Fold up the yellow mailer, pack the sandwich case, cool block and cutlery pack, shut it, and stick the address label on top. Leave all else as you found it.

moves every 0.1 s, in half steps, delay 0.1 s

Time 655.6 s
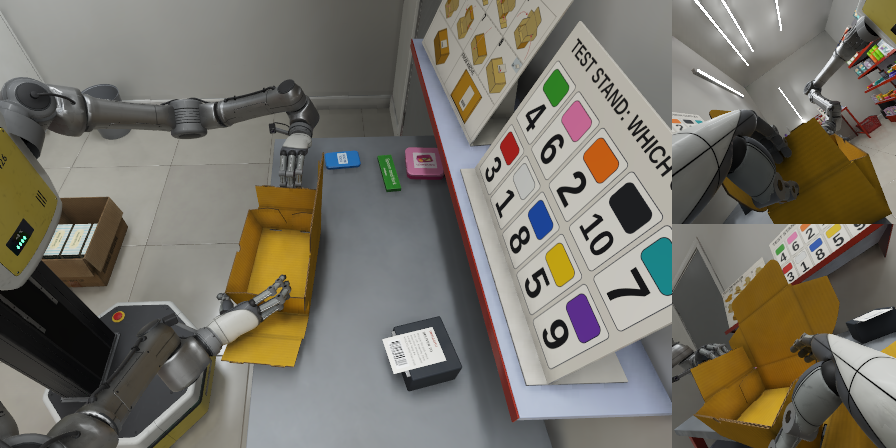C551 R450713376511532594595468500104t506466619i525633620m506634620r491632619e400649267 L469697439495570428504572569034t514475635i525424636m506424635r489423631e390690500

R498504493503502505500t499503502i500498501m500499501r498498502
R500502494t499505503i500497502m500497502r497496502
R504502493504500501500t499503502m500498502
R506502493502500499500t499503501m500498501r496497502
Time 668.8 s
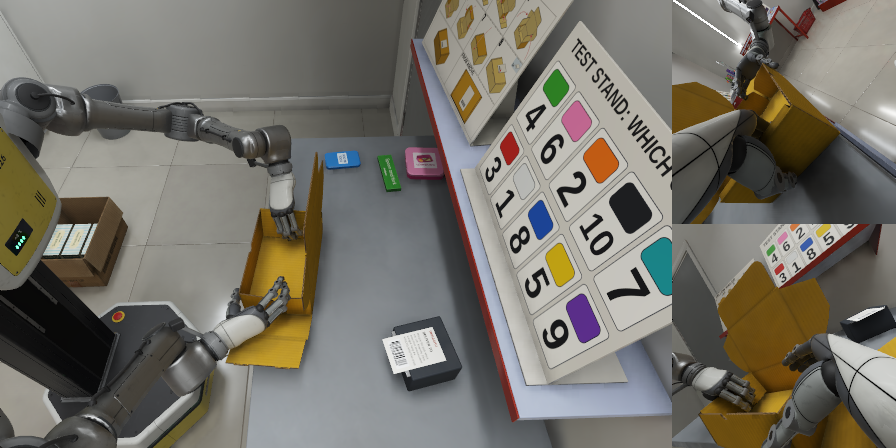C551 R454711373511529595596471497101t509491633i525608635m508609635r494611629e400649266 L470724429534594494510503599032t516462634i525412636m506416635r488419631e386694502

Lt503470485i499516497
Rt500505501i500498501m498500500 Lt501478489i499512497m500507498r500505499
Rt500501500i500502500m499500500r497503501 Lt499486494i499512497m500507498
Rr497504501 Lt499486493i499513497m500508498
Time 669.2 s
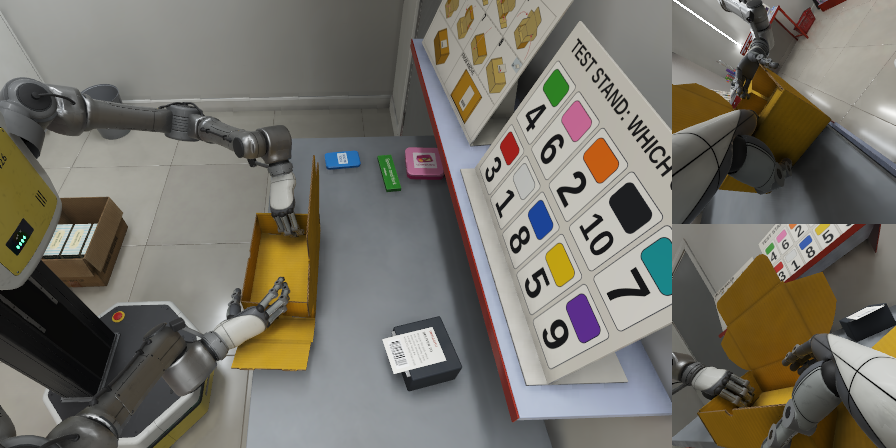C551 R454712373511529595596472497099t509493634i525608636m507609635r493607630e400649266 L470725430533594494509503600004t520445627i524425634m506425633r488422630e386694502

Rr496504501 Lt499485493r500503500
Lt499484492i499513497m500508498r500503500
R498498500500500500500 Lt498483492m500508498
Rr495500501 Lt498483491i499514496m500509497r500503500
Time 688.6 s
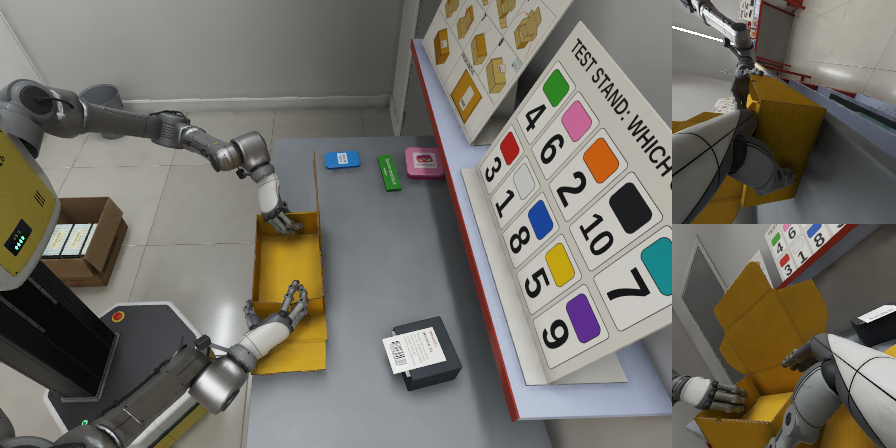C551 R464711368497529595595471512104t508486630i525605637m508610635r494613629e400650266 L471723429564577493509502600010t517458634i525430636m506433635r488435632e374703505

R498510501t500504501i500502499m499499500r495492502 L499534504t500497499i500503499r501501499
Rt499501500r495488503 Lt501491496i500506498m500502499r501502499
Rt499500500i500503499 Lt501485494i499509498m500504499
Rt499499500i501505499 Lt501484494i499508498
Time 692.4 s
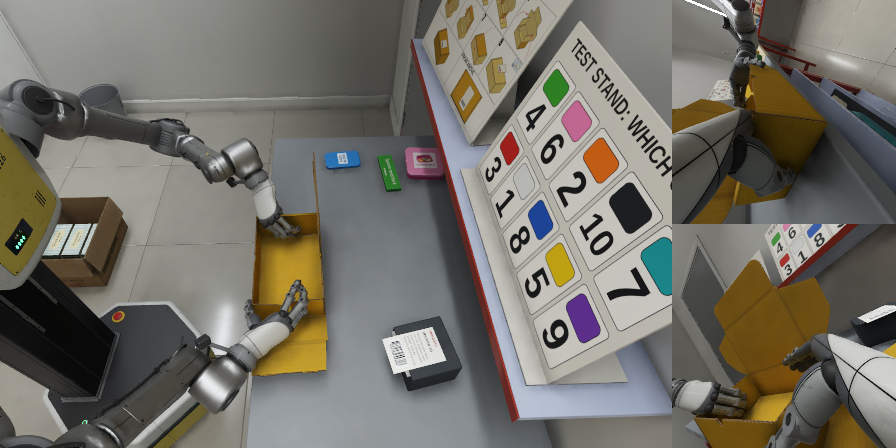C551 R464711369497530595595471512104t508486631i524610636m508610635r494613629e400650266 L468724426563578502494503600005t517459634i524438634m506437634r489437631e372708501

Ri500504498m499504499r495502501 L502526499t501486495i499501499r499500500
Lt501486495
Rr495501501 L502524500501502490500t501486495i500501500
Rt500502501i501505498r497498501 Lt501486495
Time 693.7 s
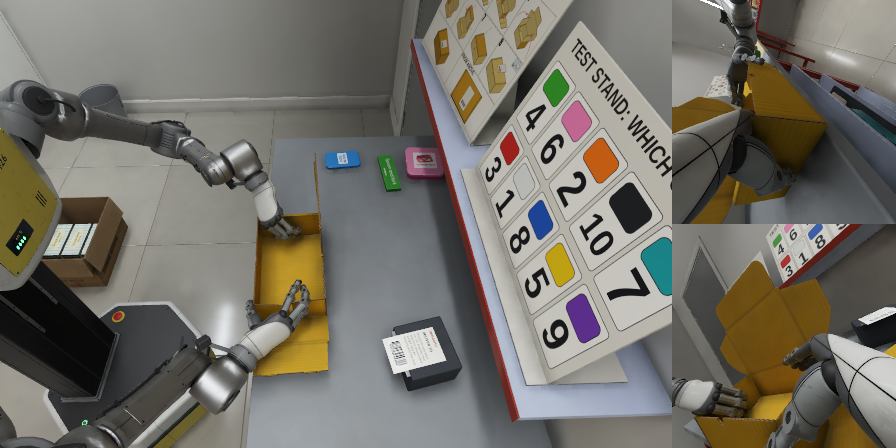C551 R464711368497530595595470512104t508485631i525610636m507614634r492617630e400650266 L469725426561579505491501600005t517459634i524437634m507437634r489436631e373708500

Rt501505502r492493502 Lt501486495i499504499
Rt501507502r492493502 Lt501486495
R497508503500500508500 L496510499498504491500t501486495
R497514505501500513500t501508502r492493502 L496528499500504485500t501486495
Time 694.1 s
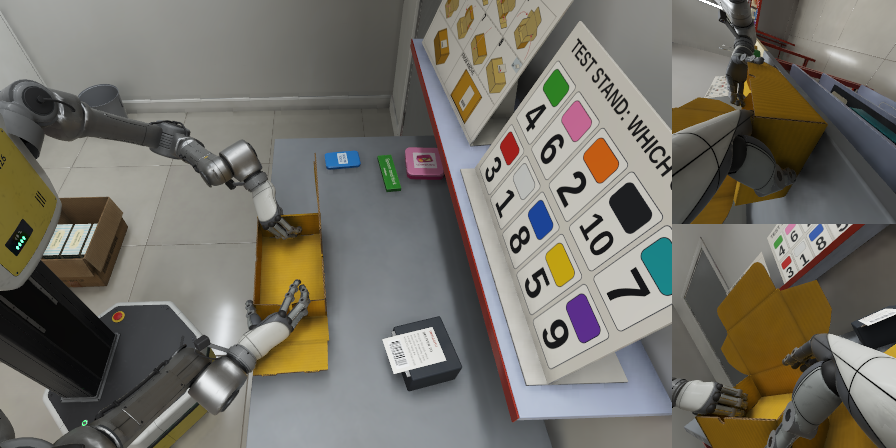C551 R464711368498530595594469512104t508485631i525610636m507614634r489616630e399650266 L469725426562578505491501600005t517459634i524438634m507437634r489436631e372709500

R495516505502500515500 L496538501500506484500t501486495i500503499
Rr492491503 L497540503499506487500t501485495
R499514504 Lt502484495
Rt500501501r492489504 Lt502484495
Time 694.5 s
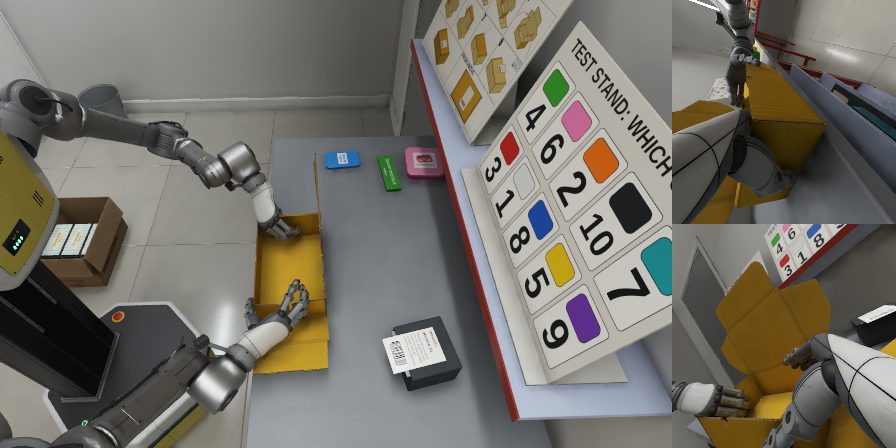C551 R464710368497529596595471512104t509491633i525610636m507614634r489619629e400650266 L469725426564577505492501600006t517461634i524439634m507438634r489436631e372709500

Rr492488504 Lt502484495
Rt500501500r492487504 Lt502484495
Lt502484495
Rr491486504 L499534504t501491497i500501500
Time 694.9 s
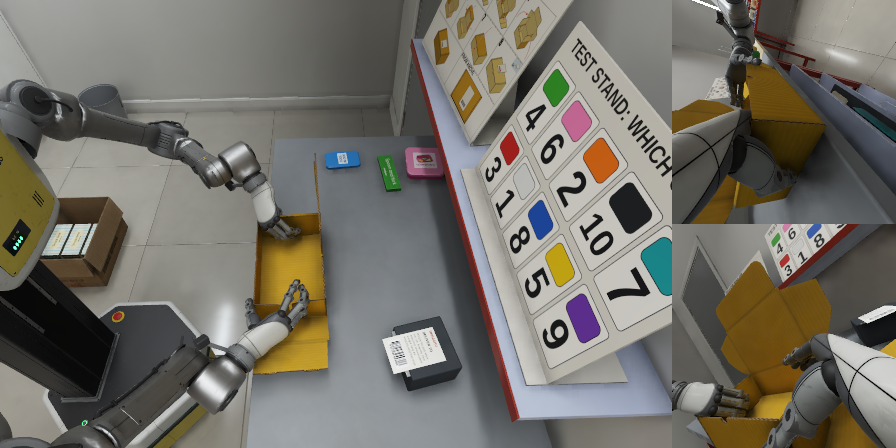C551 R464710368497529596595471512104t509489632i525610636m507614634r490618629e400650266 L469725426563577505492501600006t517461635i524439634m507438634r489436631e372709500

L499526504t500499500i500501500m500501500
Rr491486504 L499518504497504489500t500501500i500499500m500499500r500499500
R495510503 L499510506497504495500
R495508503502500509500t500501501 L500502506497504503500t500500499i500498500m500498500r500498500
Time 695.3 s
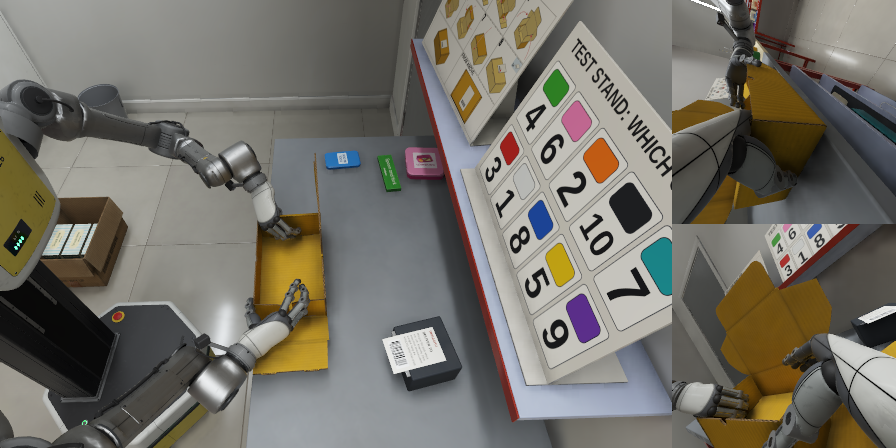C551 R464710369497529596595471512104t509489632i525610636m507614634r489616630e400650266 L468725425562578504493501600009t516463635i524438634m507438634r489436631e373708500

R493504504500500506500r491487503 L500496506494504517500
R493504504500500506500 L501494504493504521500m500501500r500499500
L497494503495504511500m500501500r500501500
L498496501r500501500
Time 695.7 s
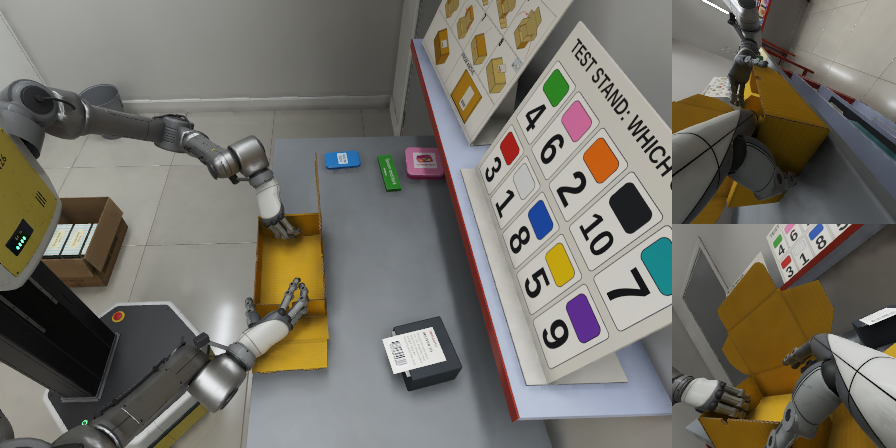C551 R464710369497530595595470512104t508485631i525610636m507614634r487613631e399649266 L468725426552586500494503600011t516463634i524436634m507436634r489435631e376704502

Rt501506501r495490503 Lm500502499
hold
Rt501505501r496492503 Li500501499
hold
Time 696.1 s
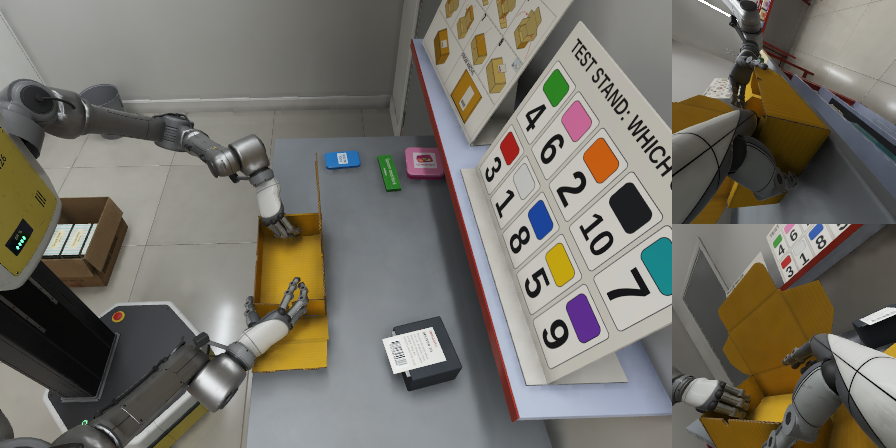C551 R464709369497529596595470512104t509490632i525610636m507614634r486612631e399649266 L468724426552585499495504600011t516463634i524436634m507437634r489435631e377703502

Rt500501501r496493502 L500502502
Rr496493502
Rr497493501
hold
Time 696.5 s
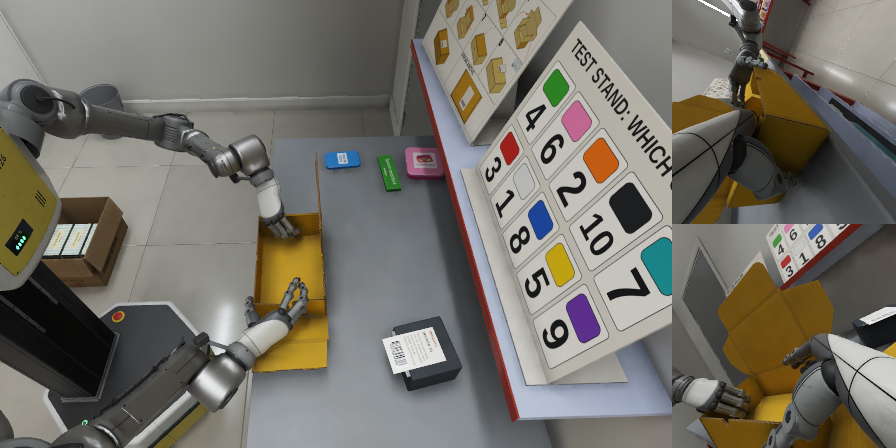C551 R464710369497529596595471512104t509488632i525610636m507614634r487613631e399649266 L468725426552585499495504600010t516463634i525437633m507437634r489435631e377704502

Rt500502500r497494501
hold
Rr496495502
R496506501502500500500r496495502
R494504500500500498500r496495502
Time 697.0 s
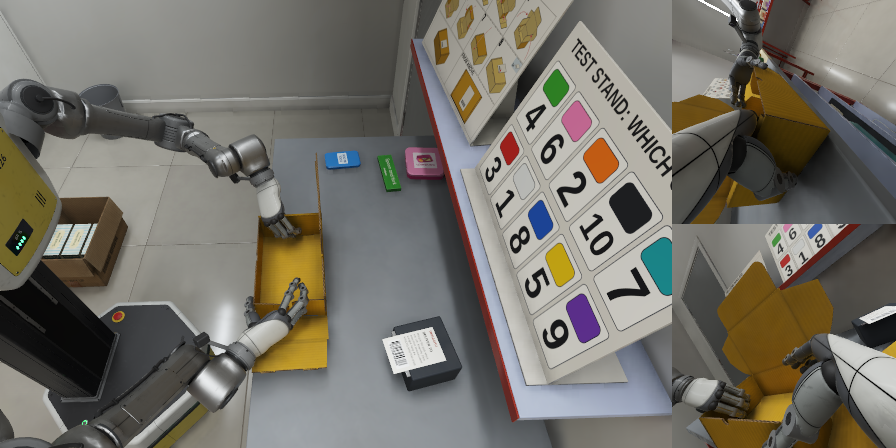C551 R464710369497529596595471512104t509490632i525610636m507614634r488613631e399649266 L468725426552585499495504600010t516463634i525437633m507437634r489435631e376704502

R494504500500500498500t500501500r497496501
Rt500502501
Rt500503501
Rr499497501
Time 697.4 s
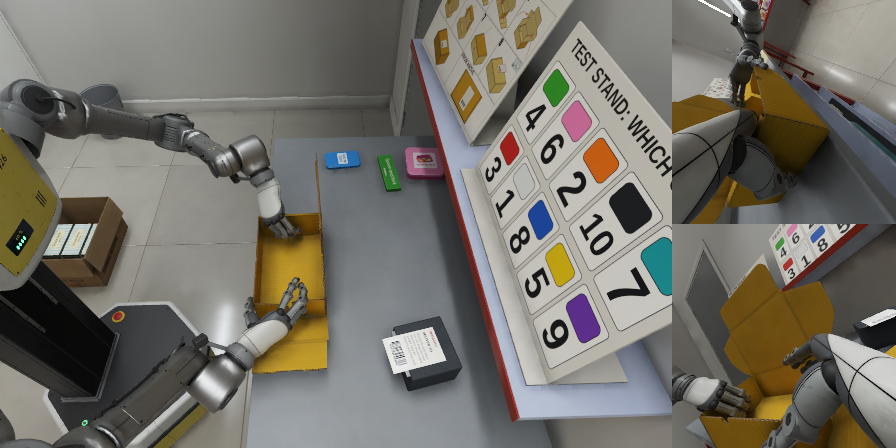C551 R463710369498529596594468512104t509490632i525610636m507614634r487613631e399650266 L468725426552585499495504600010t516463634i525437633m507437634r489435631e376704502

hold
R498502501t500503501r500497501
hold
Rt500503501r499497501 L498500501
R498502501501500502500t501504501r499498501
Rr499499501
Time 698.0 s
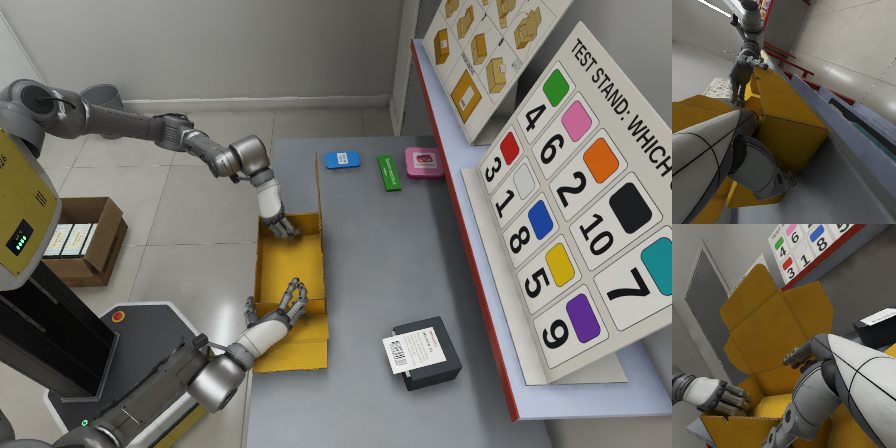C551 R463710369498529596594469512104t509492633i525610636m507614634r488613631e399650266 L468725426552585499495504600010t516463634i525437633m507437634r489435631e376704502

hold
Rr499498500
Rr499498500 Lt500500501m499502500
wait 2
Lm500501499
Lt500499499i500501500
Rr498499500 Li500502500m501501499
Lt500499499i500502500
Lm501501500
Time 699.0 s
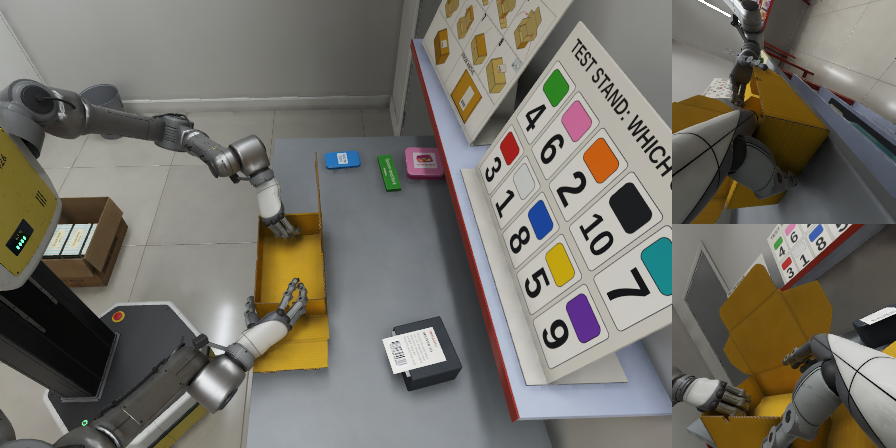C551 R463710369498529596594469512103t509493634i525610636m507614634r489615630e399650266 L468725426552585499495504600009t516464634i525438633m507438633r489435631e376704502

Rr498499501 Li500502500
Lt500498500
R494498500501500496500r498499501 Li499502500m499500500
R492498500500500492500 Li499502500
R492498500500500494500t500502500
R496498501501500496500t499496499 Lm500499500
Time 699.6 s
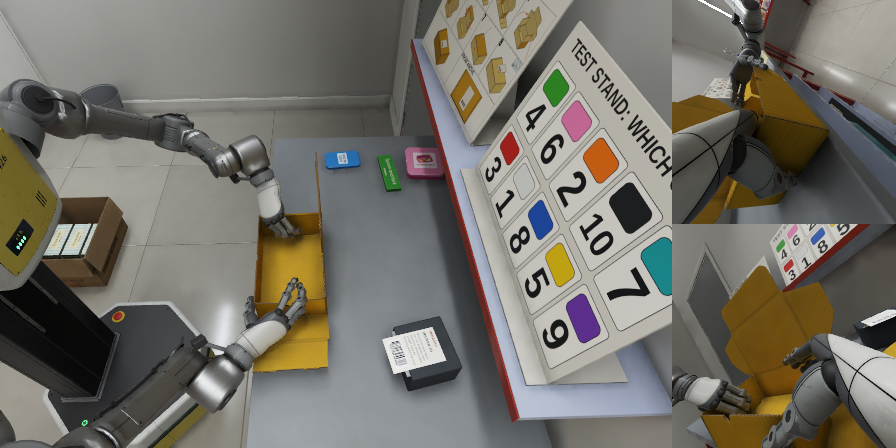C551 R463710369498529596593466512102t509495634i525610635m507614634r487615631e399651265 L468725426552585499495504600009t516463635i524439634m506438634r489435631e376704502

Rt499493498r501500500
Rr502501499 Li500502499
hold
Rt500498500
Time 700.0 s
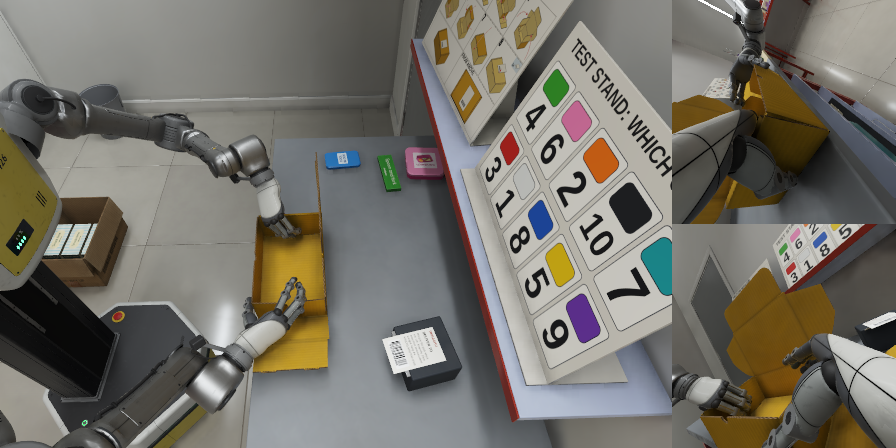C551 R462710369499528596593465511104t509489632i525610635m507614634r488614631e399651265 L468725426552585499495504600009t516463635i524439634m506437634r489435631e376704502

Rt500499500
Lt500498499
L498498501500500498500i501496501m500499501r500500501
R498498501500500502500t500501500 L498500501501500488500i501495502m500502502r500503501
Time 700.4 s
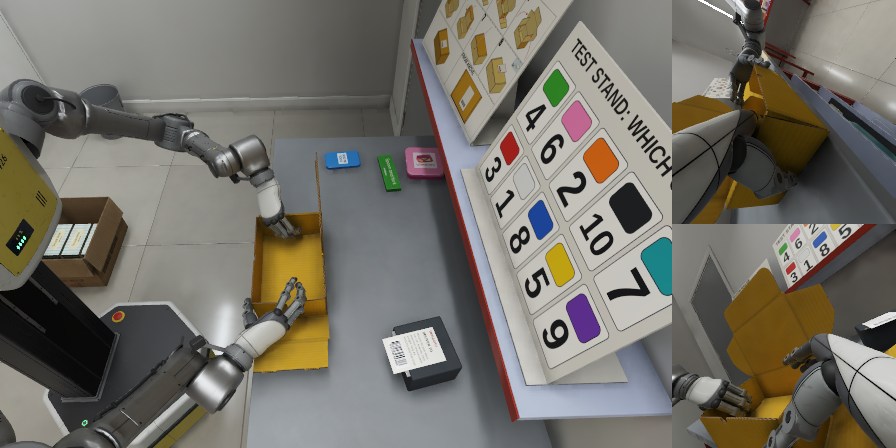C551 R462710369499528596593465512104t508487632i525610635m507614634r489615630e399651265 L468725426552585499495504600009t516463635i524439634m506437634r489435631e376704502

R498500501499500504500 L498504501504500476500t500499500r500504500
R502500500t500501500 L498514500504498474500m500499500
R506498501 L498522500505498479500t500495498i499502499m500500498
L498524501t501491498i499503499r499500500
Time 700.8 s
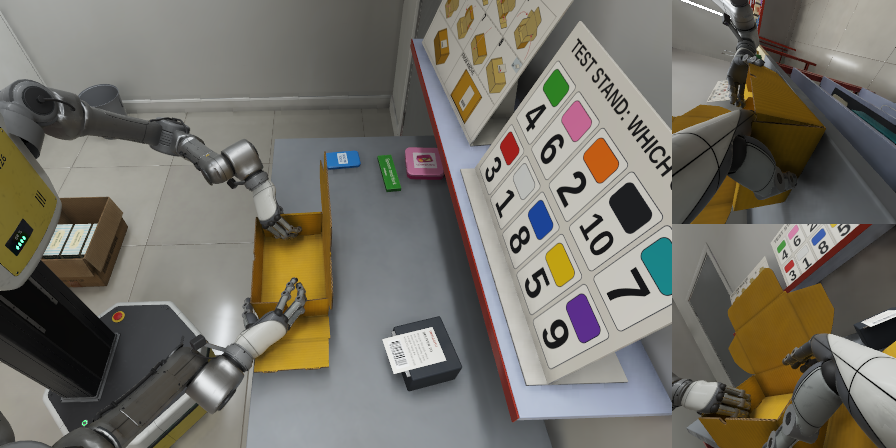C551 R463710369498529596593466512104t509488632i525610635m507614634r489615630e399651265 L469725426563577502494502600012t516464635i525434636m506437635r489438631e372707502

L499524504502500492500t501491498r500501500
Rr499500501 Lt501491498
hold
hold
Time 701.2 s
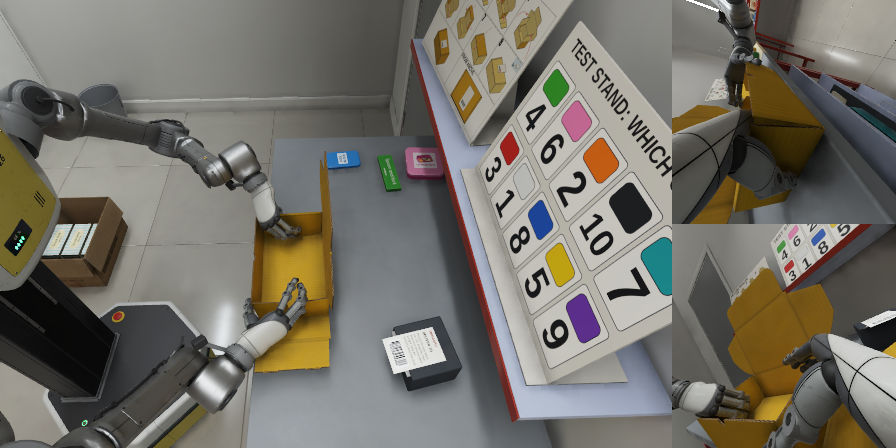C551 R463710369498529596593466512104t508488632i525610635m507614634r489615630e399651266 L469725426564577504493500600011t516464635i524437635m506437634r489438631e372708501

Rr499500500
hold
Rt500501501
hold
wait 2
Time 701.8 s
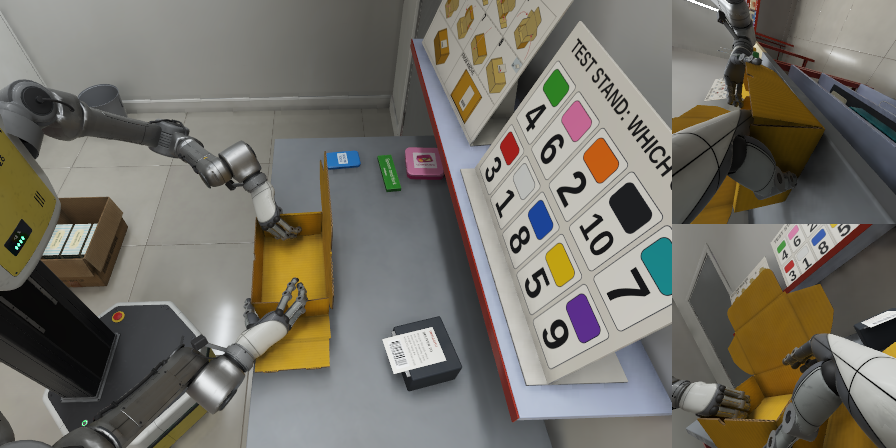C551 R463710369498529596593466512104t508486632i525610635m507614634r489615631e399651266 L469725426564577504493500600011t516464635i524437635m506437634r489439631e372708501

L499516504t501488496i500503499m500501500r500502499
Rt500504501 L499510504t502477491i499509496m500505498r500503499
Lt504465484i498516493m500508497r500505498
Rt501504501 Lt505463482i498517493m500509496
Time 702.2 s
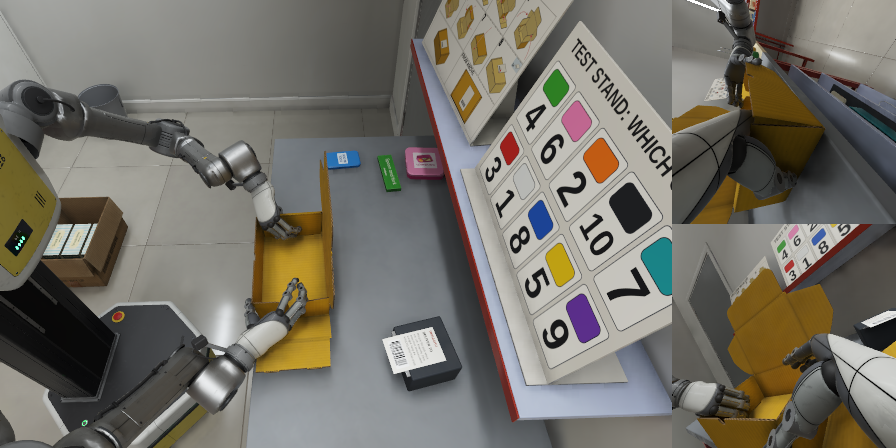C551 R463710369498529596593466512104t508487632i525610635m507614634r489616631e399651266 L469725426564577505493500600008t516462634i524438634m506438634r489439631e372708501

Lt505463482r500505498
Lt504464482i498512495
Rr499499499 Lt504464482
Lt504464482
Lt504464482
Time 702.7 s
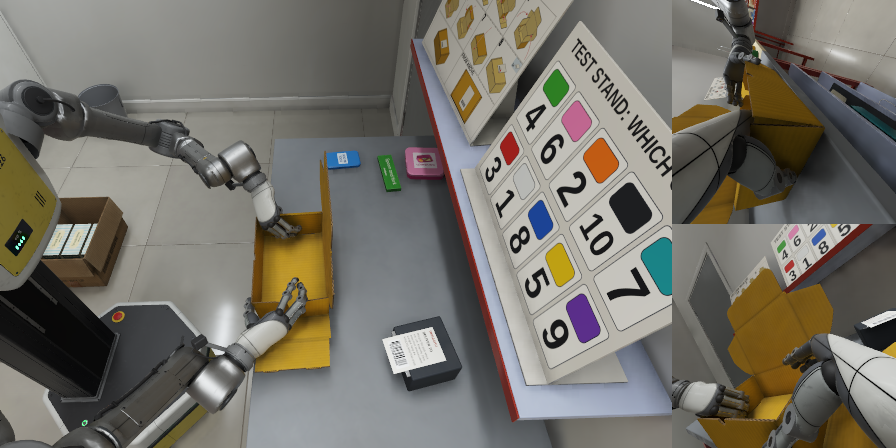C551 R463710369498529596593466512104t509489632i525610635m507614634r489614630e399651266 L469725426564577505492500600003t517461634i524441633m507441633r489441631e372708501

Lt504464482
Rr499500501 Lt504464482
Rt500501500 Lt504464482
Rr499500501 Lt504464482
Rr499500500 Lt504464482
Lt504464482
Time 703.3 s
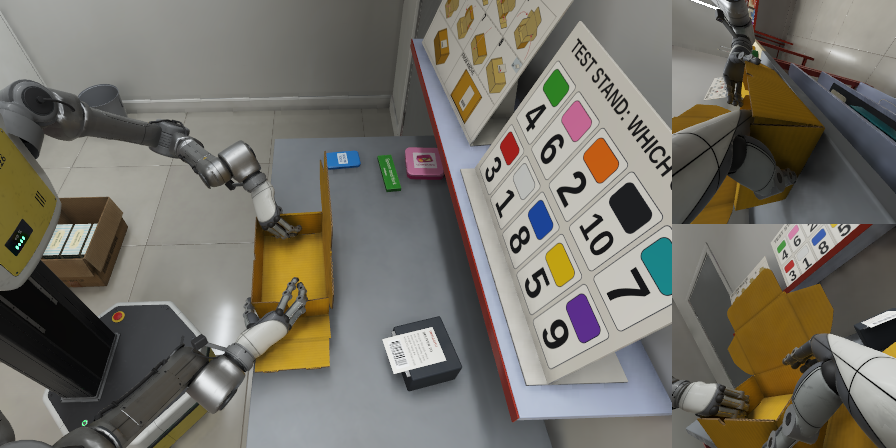C551 R463710369498529596593466512104t509489632i525611635m507614634r489615630e399651266 L469725426564577505492500600003t517461634i524441633m507440633r489440631e372708501

Rr499501500 Lt504464482
Rt500502501 Lt504464482
Rt500503501 Lt504464482m499507497
Rt501504501 Lt504464482
Rt501505501 Lt504464482
Rt501505501 Lt504464482
Lt504464482r500504498
Rt501504501 Lt504464482
Rt501504502 Lt504464482i498511495
Rt501505502r498499500 Lt504464482
Lt503464482
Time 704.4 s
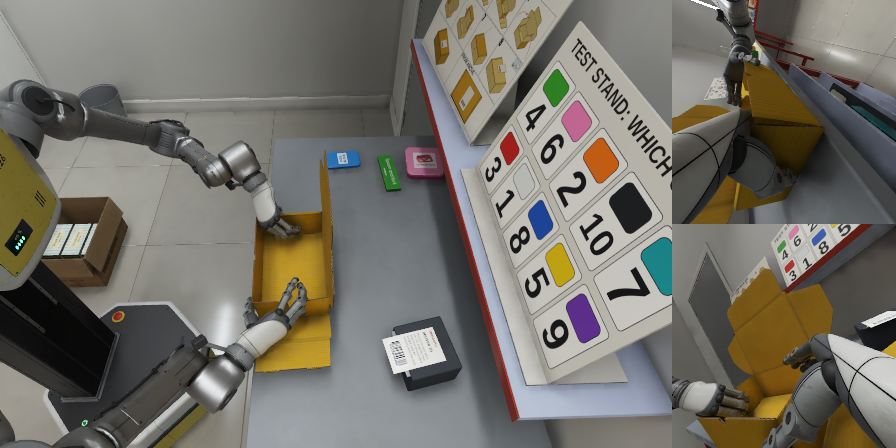C551 R463710369498529596593466512104t509491633i525611635m507614634r489616630e399651266 L469725426564577506492499600003t517461634i523441633m506441633r489441630e372708501

Lt503464482
Lt502471487i500507497m500505498r500503499
L498518500t501476490i500505498m500503498r500502499
L498522500t500479492i500502499m500502499e479520495
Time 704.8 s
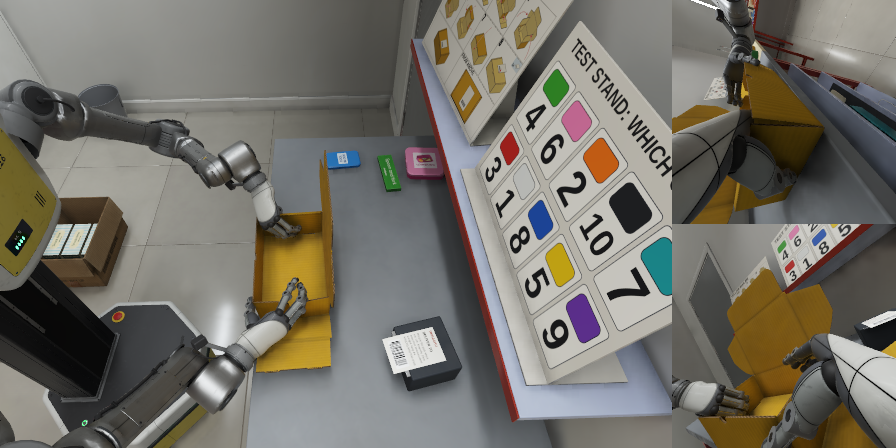C551 R463710369498529596593466512104t509492633i525611635m507614634r488616630e399651266 L469725426564577506492499600004t517461634i524441633m507441633r489441631e372708501

Rr499498501 L498526501t502481494i500504499m500501500r500501500
Rt500503501 L500526502t502483494i500503499
L500526502t501484495i500502499m499500500
Rt500502500 Lt501485495
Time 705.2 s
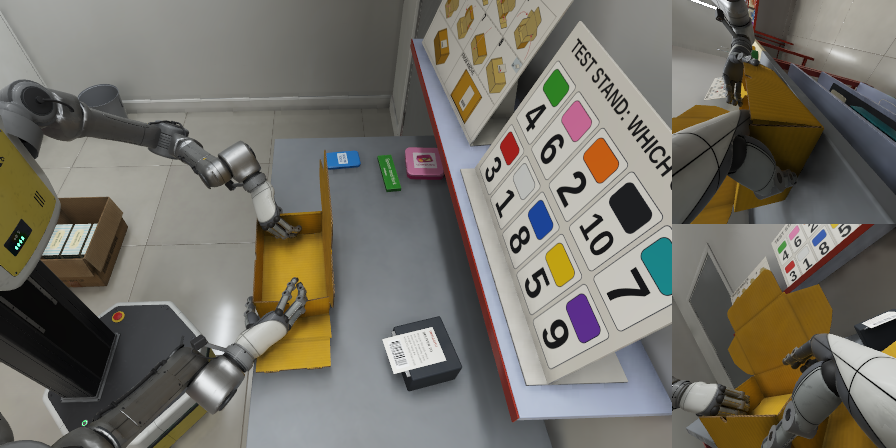C551 R463710369498529596593466512104t509493634i525611635m507614634r488615631e399651266 L469725426564577505492500600005t517462634i524441633m507440634r489441631e372709500

Lt501486496i500501500
Rt500501500 Lt501486496
R501500502 L500526502t501487496m501500500
Lt501487496
Rr499500500 Lt501487496
Rt500501500r500500499 Lt501487496i500501500
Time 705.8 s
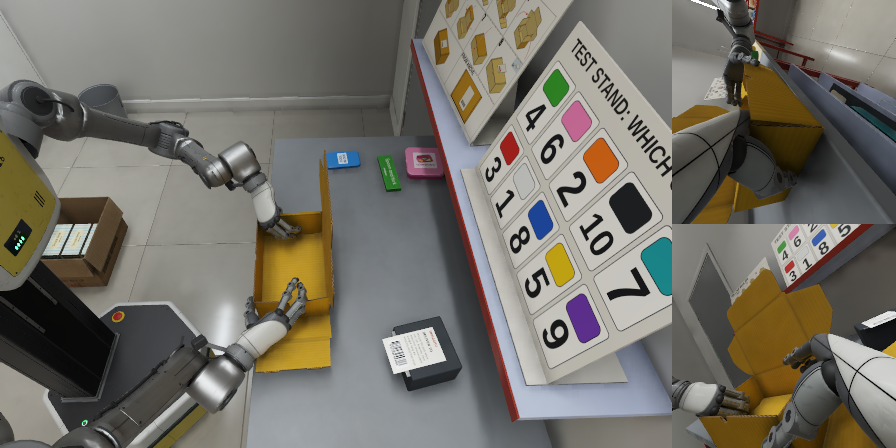C551 R463710369499529596593466512103t509493633i525611635m507614634r489614630e399651266 L469725426564577505492500600006t516462634i525440634m507440634r489441631e372709500

Lt501487496
Rr500501500 Lt501487496
Lt501487496
Lt501487496
Lt501487496
Rt500501500 Lt501488496
Rr499500500 Lt501488496
Lt501487496
Rt500501500 Lt501487496
Rt500502501 Lt501487496
Lt501487496
Rt500502501 Lt501487496
Lt501487496
Lt501487496
R498490501 L500522502t501487496
R493474502t500502500e499476496 L500518502t501487496
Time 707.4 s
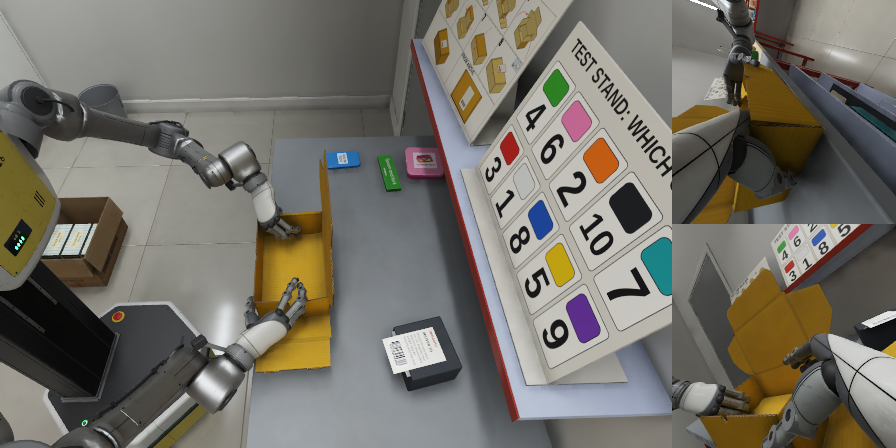C551 R463710369498529596593466512103t509494634i525611635m507614634r489615630e399651265 L469725426564577505492500600006t516462634i525440634m507440634r489441631e372709500

R493452502t500501500 L500516502t501487496
R496434501 Lt501488496
R496446501t500499500 Lt501488496i499501499
R498474501t499495499 Lt501488497r500501500
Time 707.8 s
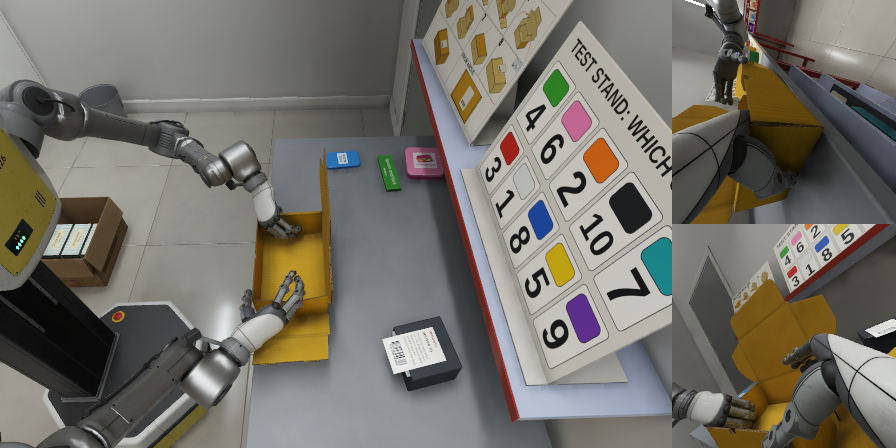C551 R462701369499529596593466511101t510495634i525611635m507614634r488615630e397644263 L469725426564577504493501600006t517462634i525440634m507439634r489440631e371709501

Rt499494498r501500500 Lt501489497
R500500502t499495498 Lt501489497
Lt501489497
Lt501489497
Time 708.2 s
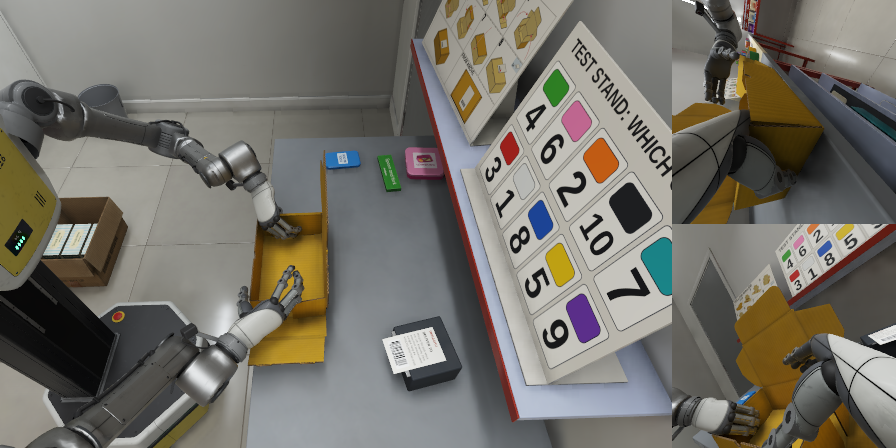C551 R462698369498529596593466512104t509490632i525611635m507614634r489615630e397642263 L469725426564577504493501600006t517461634i524439634m507439634r489439632e371709501

R500500502t500499500 Lt501489497
R501500502 Lt501489497
Lt501489497
Lt501489496
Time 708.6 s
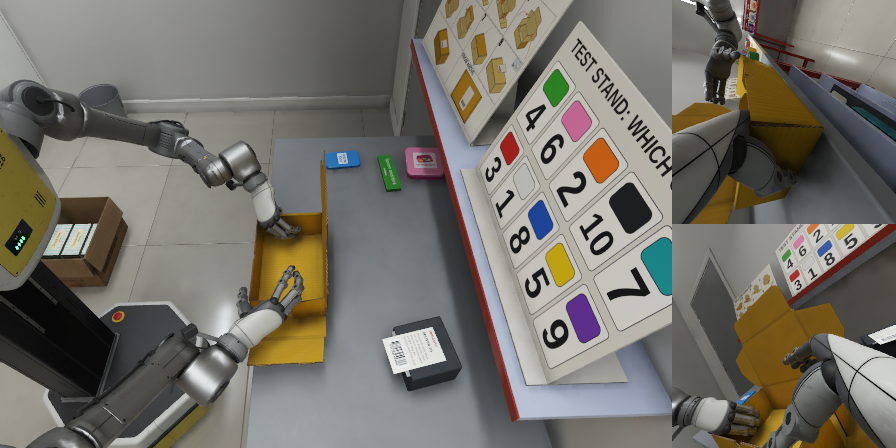C551 R462698369498529596593466512104t509488632i525611635m507614634r489615630e397642263 L469725426564577504493501600006t517461634i524439634m507439634r489439632e371709501

R500500502 Lt501489496
Lt501489496
Lt501489497
Lt501489497
Lt501489497
Lt501489497
Lt501489497
Lt501489496
Lt501489496
Lt501489496
Lt501489497
Lt501489497
Lt501489497
Lt501489497
Lt501489496
R499492496t500502501i500499500m500498501r500498501 Lt501489496
R502466469t501505502i500495500m500495501r500494501 Lt501489496
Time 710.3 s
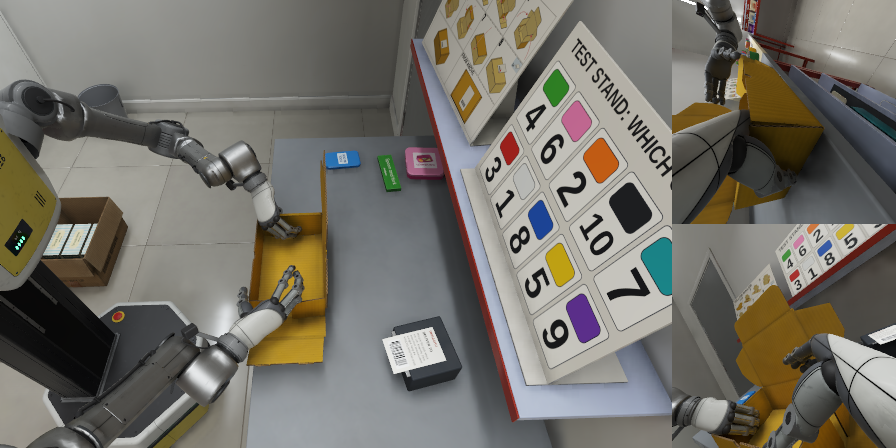C551 R462697369498529596593466512104t509488632i525610635m507614634r489615631e397642262 L469725426564577504494501600006t517461634i524439634m507439634r489439632e371709501

R506442442497496495500t501508502i500493500m500492501r500491501e465462468 Lt501489497
R514446436486484476500t502510501i500494499m500490500r500490500e474460479 Lt501489497
R521464441472470458500t501509500m500489500r500490500e493464496 Lt501489497
R522476444467464450500t501509500i500495499m500489500r500489500e510468511 Lt501489497
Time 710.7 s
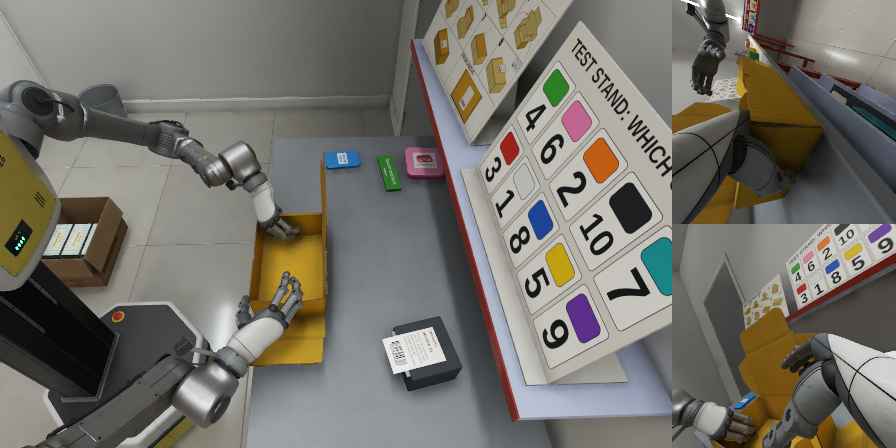C551 R465687356494540592584453526086t510499634i525601636m507602635r489603631e391634258 L469725426564577504494501600006t517461634i524439634m507439634r489439632e372709501

R521482443465462450500t501509500i500493500m500489500r500489500 Lt501489496
R520482445465462450500t502510500i500490500m500490500r500489500 Lt501489496
R520482445465462450500t502510500i500489500m500490500r500490500 Lt501489496
R521482443465462450500t502510500i500489500m500489500r500489500 Lt501489497
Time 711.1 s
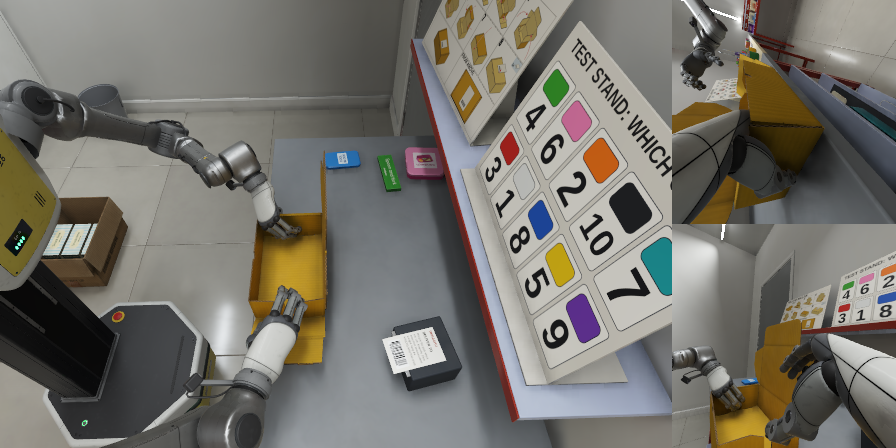C551 R469685344490562578556439556065t512510634i525592636m507590635r489590631e393628260 L469725426564577504494501600006t517461634i524439634m507438634r489439632e371709501

R519486443467462450500t502510500i500490500m500489500r500489500 Lt501489497
R515502440471468460500t502510500i500490500m500495500r500495500 Lt501489497
R512522437478476472500t501508500i500495500m500495500r500495500e518506517 Lt501489497
R508546434489488485500t500503500i500496500e519524513 Lt501489497
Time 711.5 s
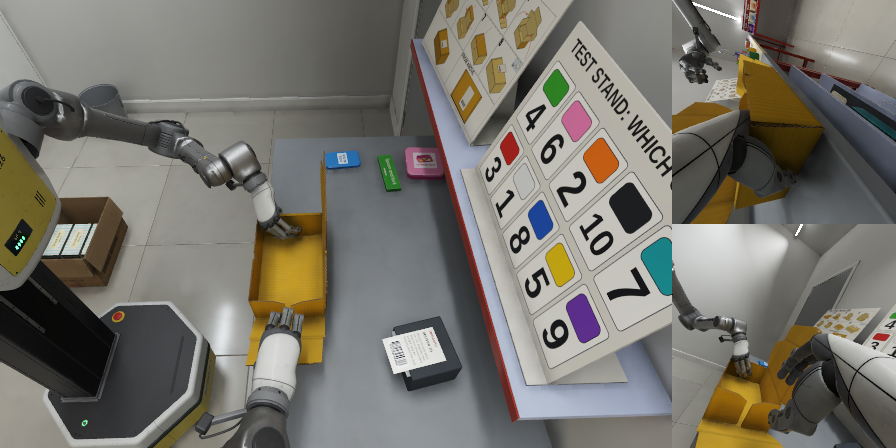C551 R473686328498581559517443580039t514523634i525578636m507579635r489579631e396624264 L469725426564577504494501600006t517461634i524439634m507438634r489439632e371709501

R505566433497496495500t500499500i500499500m499500500e515548506 Lt501489496
R503580439t500503499i500496499m500499499e518562509 Lt501489496
R502586451t500501500i500499500m500499500 Lt501489496
R500588477t500502500i500498500m500499500 Lt501489497
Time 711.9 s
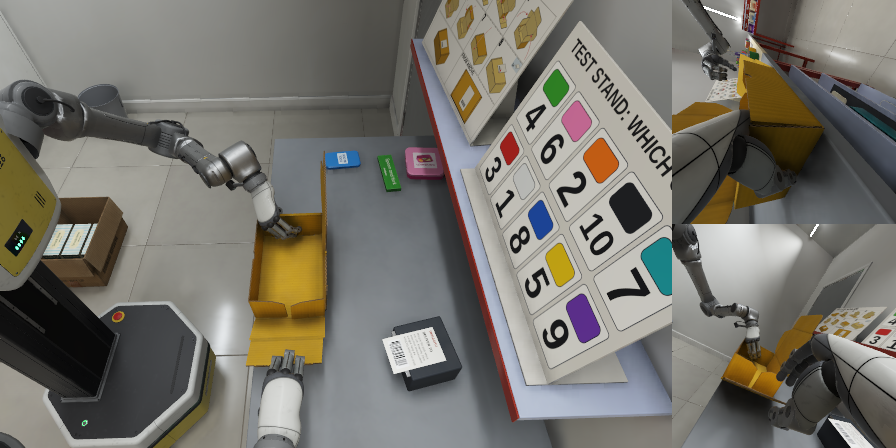C551 R474700315499582558515443581035t514525634i525575635m506577635r489576631e398632264 L469725426564577504493501600006t517461634i524439634m507438634r489439632e371709501

R499580504t500505499i500497499m500498500 Lt501489497
R498550532t500501500i500501500m500499500 Lt501489497
R496520547 Lt501489496
R498504532 Lt501489496
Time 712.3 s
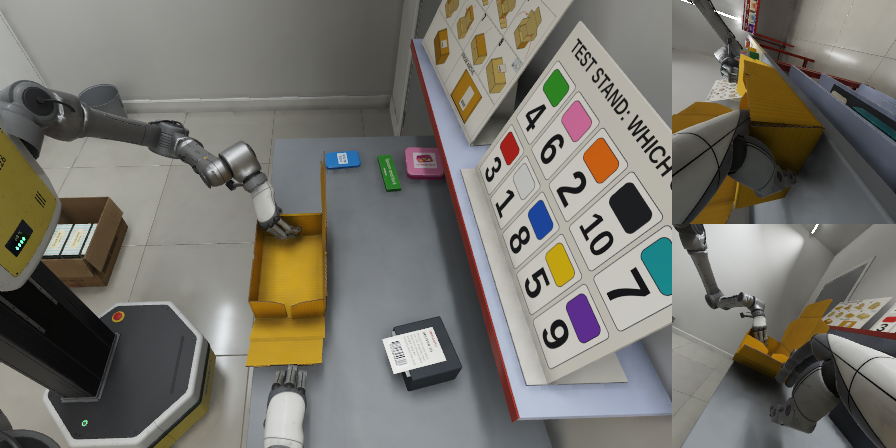C551 R474714318498582558515443581032t515527634i525575635m507575635r489576631e401643267 L469725426564577504493501600006t517461634i524439634m507438634r489439632e371709501

Lt501489497
Rt500499500 Lt501490497
Lt501489497
R499496506 Lt501489496
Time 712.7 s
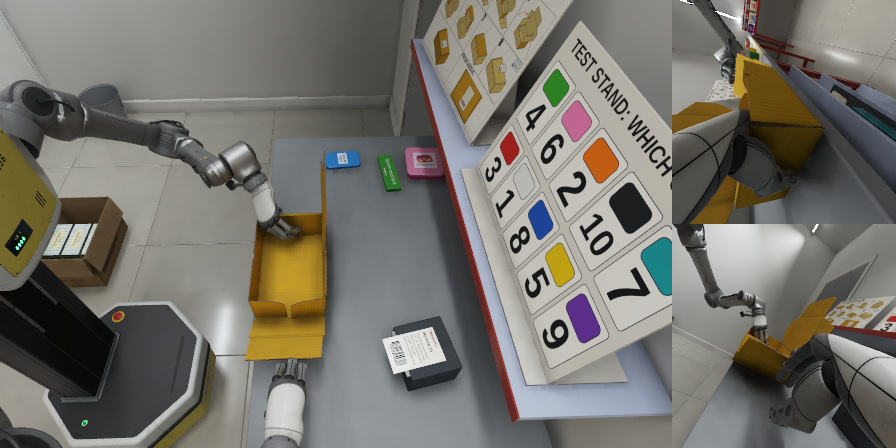C551 R474714320498582558515443581034t515526634i525576635m507576635r489576631e401643267 L469725426564577504494501600006t517461634i524439634m507438634r489439632e371709501

R496484524508500500500 Lt501489496
R496474542517500498500 Lt501489497
R495470550519500499500 Lt501489497
R495468552519498499500e504502507 Lt501489497
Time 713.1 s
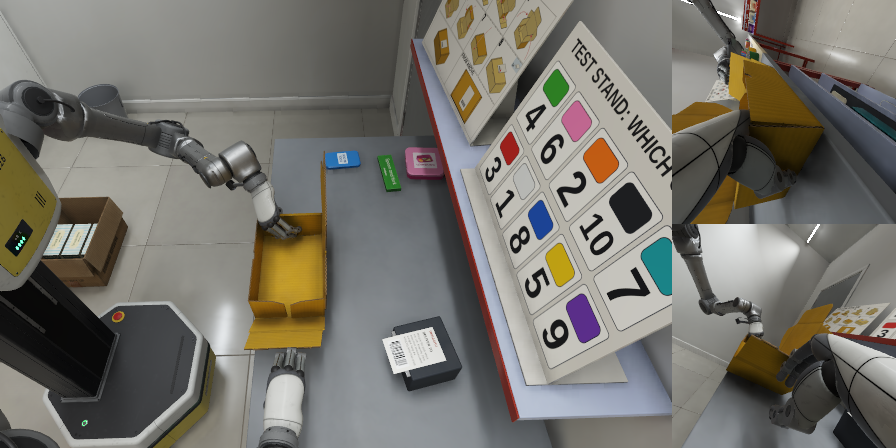C551 R473710326499577564514437576034t514525634i525576635m507575635r489576631e401643267 L469725426564577504494501600006t517461634i524439634m507438634r489439632e371709501

R495466552515496498500e510496511 Lt501489496
R497468553509496496500e512492511 Lt501489496
R499470553507494496500 Lt501489497
R501472554506494493500 Lt501490497
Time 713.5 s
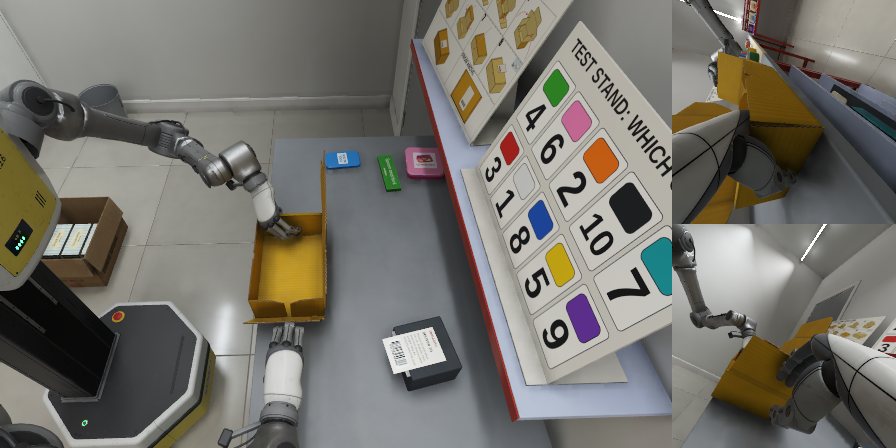C551 R472703337499571571511430570034t514525634i525576635m506575635r489576631e402641268 L469725426564577503494501600006t517460634i524439634m507438634r489439632e371709501

R500476556504494493500m500501500 Lt501489497
R497478559502494492500 Lt501489497
R499482560500492492500 Lt501489497
R500486558498492493500m500501501 Lt501490496
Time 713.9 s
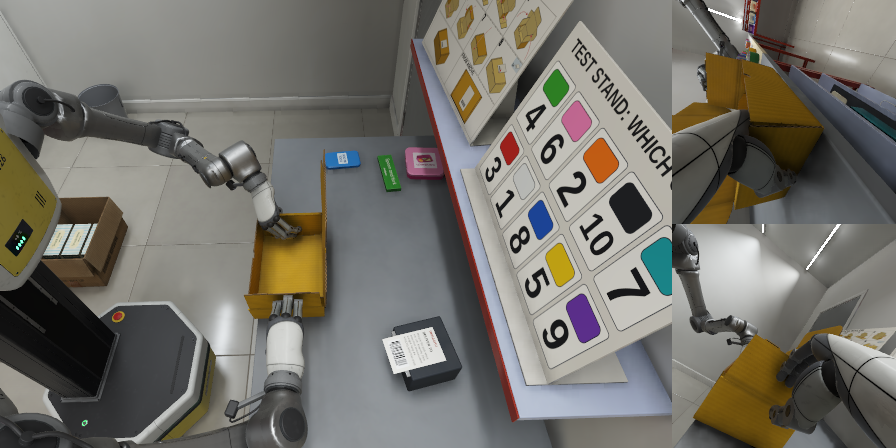C551 R473698349499569572504428569034t514525634i525576635m506576635r489576631e404640271 L469725426564576503494501600005t517460634i524439634m507438634r489439632e371709501

R500496548496494493500 Lt501490496
R499504535496494493500e519498521 Lt501490496
R499512527494496492500 Lt501490497
R499514527492500492500 Lt501489497
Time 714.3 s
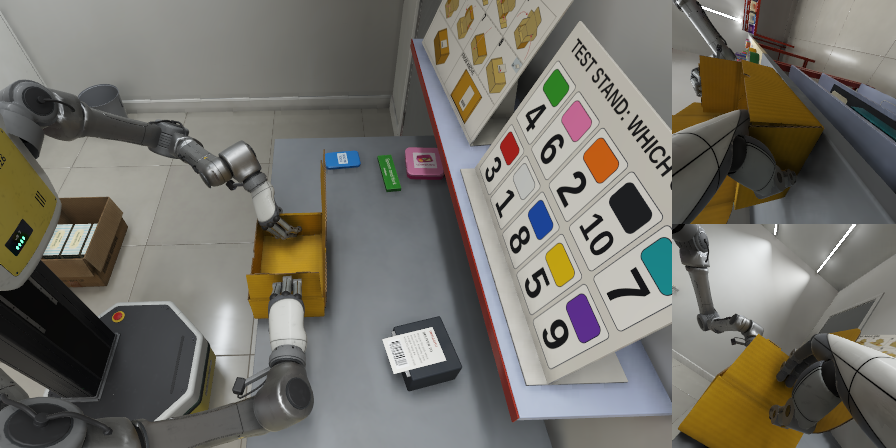C551 R473698358499571570496430571035t514525634i525576635m506576636r489576631e408639275 L469725426564576503494501600006t517461634i524439634m507438634r489439632e371709501

R497516526490500491500 Lt501489497
R498520524488500491500 Lt501489497
R498522522486502488500 Lt501489497
R497520520483502487500i501502500 Lt501489497
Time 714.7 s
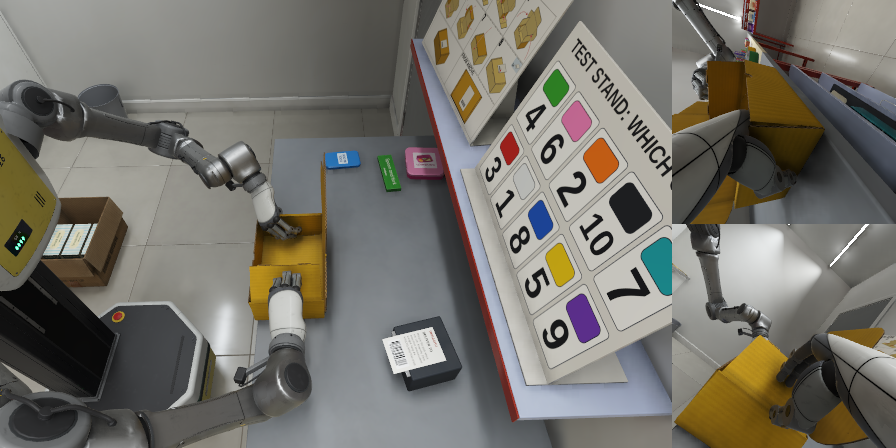C551 R473703363505577564491437577035t514525634i525576635m506576636r489576631e409639277 L469725426564576505493500600006t517461634i524439634m507439634r489439632e371709500

R498518518479504486500 Lt501489497
R496518516477504486500 Lt501489496
R497516512477504484500 Lt501489496
R498516510477504484500i500498500 Lt501489497
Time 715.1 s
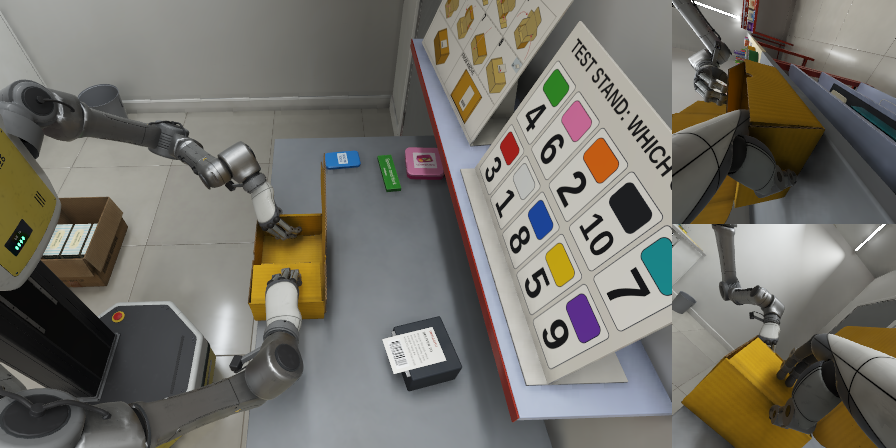C551 R473706365514584553488449585036t514525634i525578635m506576636r489576631e409635277 L469725426564576505493500600006t517461634i524439634m507439634r489439632e371709500

R496516507477506486500i500497500 Lt501489497
R496516507479506486500i499496500 Lt501489497
R495516505479506484500i499495500 Lt501489497
R495516503477506484500 Lt501489497
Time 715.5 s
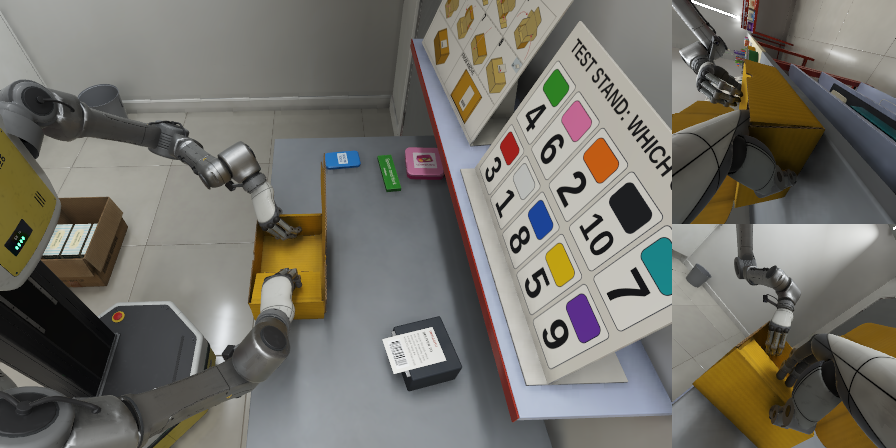C551 R472710366525589538487464592035t514525634i525578636m506576636r489576631e408632276 L469725426564576505493500600006t517461634i524439634m507438634r489439632e372709500

R496516501478508482500 Lt501489497
R496518501478508482500 Lt501489496
R498528501478508488500i500496499 Lt501489496
R501536504480508497500 Lt501489496
